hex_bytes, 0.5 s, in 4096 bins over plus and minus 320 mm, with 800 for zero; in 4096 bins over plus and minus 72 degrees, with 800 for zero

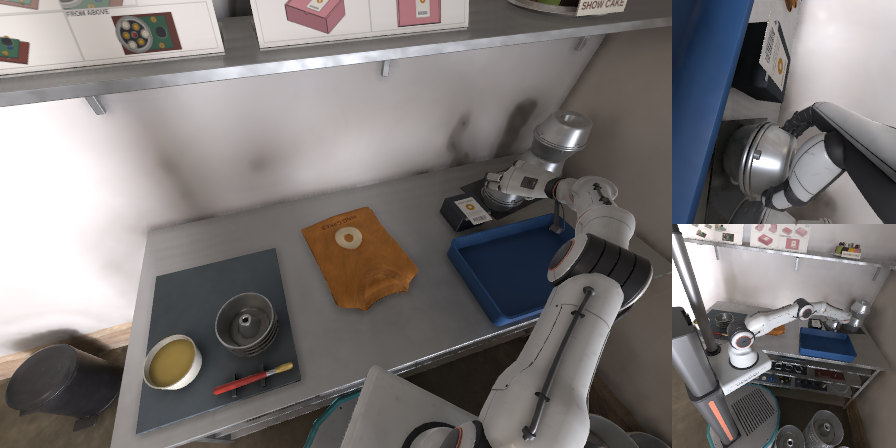R 632 680 754, 34 60 72, -91 1 42, 108, tips 20 1 177, 34 134 178, 9 127 178, -15 61 80, -31 60 72. Base. Head 26 50. Camera 1646, 0 77 64, 100 0 0

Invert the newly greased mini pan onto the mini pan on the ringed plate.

8118008098008008002CF7F672680580386E7FB7FF87E80F800800800800800800800800800800800
